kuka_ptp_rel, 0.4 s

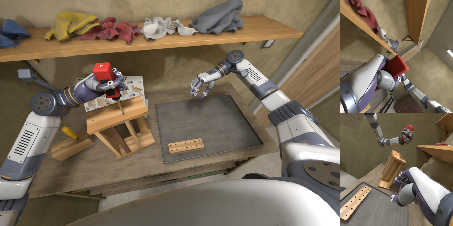R joints 51 50 -40 74 123 -94 -69, 518 -266 312, -20 39 -90, 2 92 39, 30, tips 15 24 124, 21 69 125, 4 69 126, -12 70 122, -28 72 109. L joints 30 40 -24 115 126 -44 32, 445 53 509, -48 -87 11, -88 46 -12, 0, tips 20 -41 118, 21 -54 120, 6 -43 118, -11 -42 111, -27 -60 110. Torso joints 873. Base. Head -14 52. Camera 120 -19 738, 60 -15 -79, -24 -97 0

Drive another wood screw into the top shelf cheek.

R: GRIP(30.9)
L: PTP_REL {A1 -0.33, A2 -0.12, A3 0.06, A4 -0.10, A5 0.01, A6 -0.13, A7 -0.37}
